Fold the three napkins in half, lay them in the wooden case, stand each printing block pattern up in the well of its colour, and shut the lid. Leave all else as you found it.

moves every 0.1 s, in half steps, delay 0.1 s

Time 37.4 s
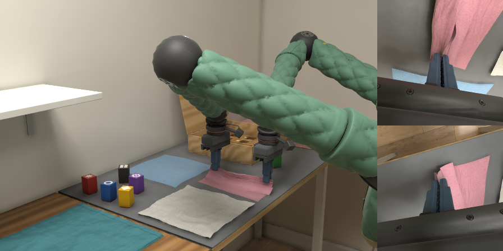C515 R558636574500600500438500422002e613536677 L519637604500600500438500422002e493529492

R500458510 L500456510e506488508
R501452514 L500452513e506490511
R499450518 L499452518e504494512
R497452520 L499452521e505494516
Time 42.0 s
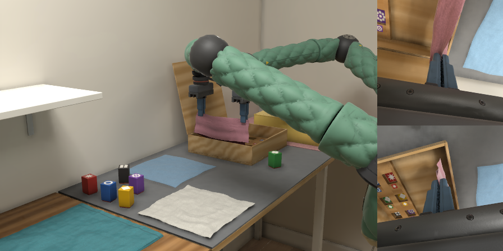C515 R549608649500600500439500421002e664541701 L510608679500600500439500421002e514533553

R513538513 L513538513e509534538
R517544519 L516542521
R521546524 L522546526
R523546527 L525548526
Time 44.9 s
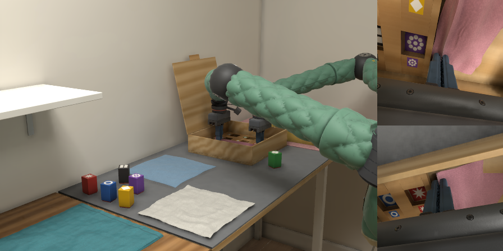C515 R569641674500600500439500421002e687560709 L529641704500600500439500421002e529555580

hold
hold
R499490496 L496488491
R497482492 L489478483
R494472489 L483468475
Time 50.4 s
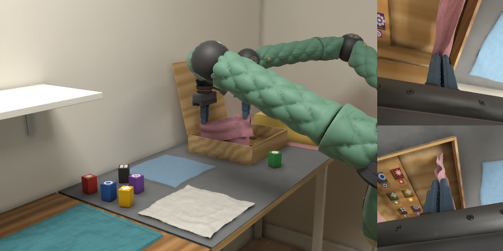C515 R551601653500600500439500421002e667539701 L512615681500600500439500421002e514536555

hold
hold
hold
hold
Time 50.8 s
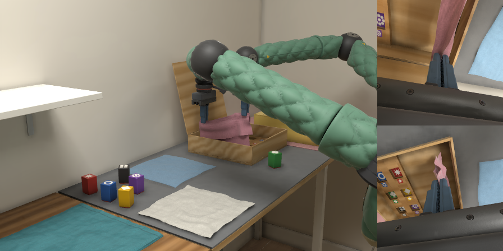C515 R550600652500600500439500421002e666538701 L512614681500600500439500421002e514535555

hold
hold
hold
L500496497
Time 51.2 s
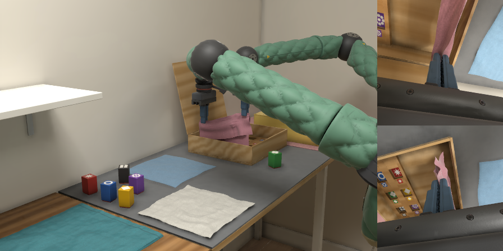C515 R550600652500600500439500421002e666538701 L512614681500600500439500421002e514535555

hold
hold
hold
hold
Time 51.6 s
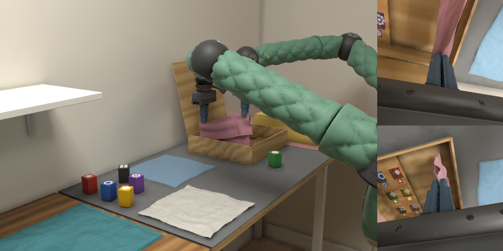C515 R550600652500600500439500421002e666538701 L512614681500600500439500421002e514535555

hold
hold
hold
hold
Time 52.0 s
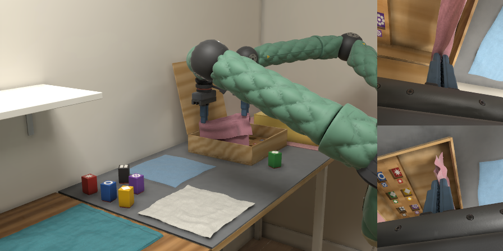C515 R550600652500600500439500421002e666538701 L512614681500600500439500421002e514535555

hold
hold
hold
R497502492 L496502491
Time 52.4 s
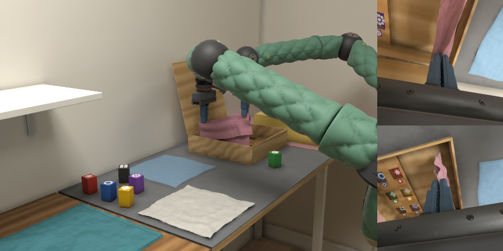C515 R550600652500600500439500421002e666538701 L512614681500600500439500421002e514535555

R492506486 L492506486
R490512480 L489512483
R491516482e476506498 L489516483
R495520486 L492520486
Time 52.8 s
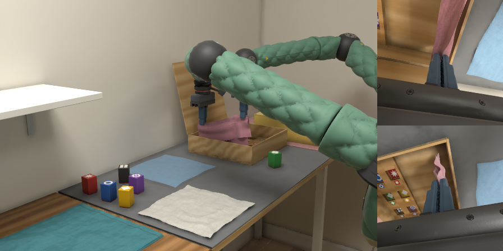C515 R548602649500600500439500421002e664539701 L510616679500600500439500421002e513536553

R497520492 L496520491
R504522502 L502522499
R513522513 L508522507
R521524524 L513522513e512528536
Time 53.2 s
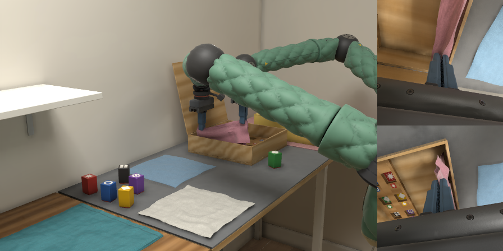C515 R548608649500600500439500421002e662540701 L510622678500600500439500421002e511538553

R527526532 L515520516
R529526531 L516518518
R528526529e523522510 L516518518
R526524531 L515516516
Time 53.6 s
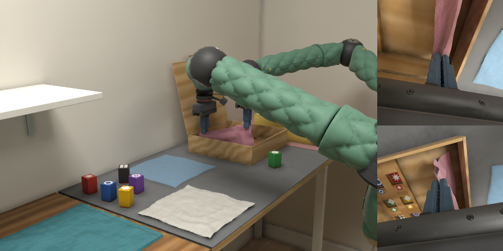C515 R554615657500600500439500421002e670545704 L513627683500600500439500421002e514541558

R526522531 L514514515
R526526531 L515512516
R525528529 L515514516
R525530529 L514516515
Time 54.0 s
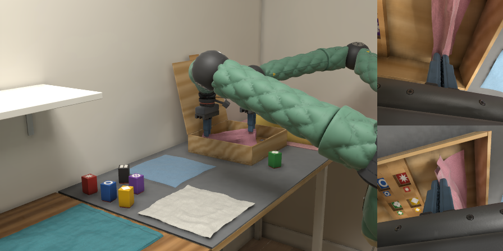C515 R559620663500600500439500421002e676548706 L516630686500600500439500421002e515543561

R523534527e519524508 L513518513
R522536526 L513518513
R521536524 L514518512
R519536521 L513516510
